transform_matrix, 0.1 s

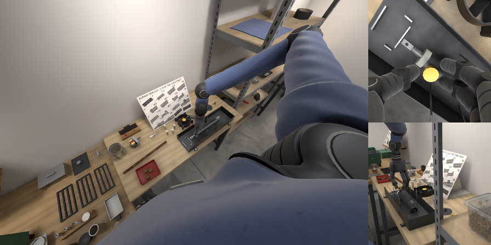R 524 -326 930, 0 -1 -100, 77 -64 1, 31, tips 0 -27 177, 15 25 178, -15 26 178. Base. Head -24 55. Camera 122 -38 1724, 52 -23 -82, -41 -91 0
matrix: 0.641 0.768 0.002 0.524 0.768 -0.641 -0.006 -0.326 -0.004 0.005 -1.000 0.930; gripper: 0.031; thumb: 0.000 -0.027 0.177; index: 0.015 0.025 0.178; middle: -0.015 0.026 0.178
base: 0.000 0.000 0.000
head: -0.417 0.957

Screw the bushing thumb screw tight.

matrix: 0.641 0.768 0.002 0.524 0.768 -0.641 -0.005 -0.326 -0.003 0.004 -1.000 0.930; gripper: 0.029; thumb: 0.000 -0.025 0.177; index: 0.015 0.026 0.178; middle: -0.015 0.025 0.178
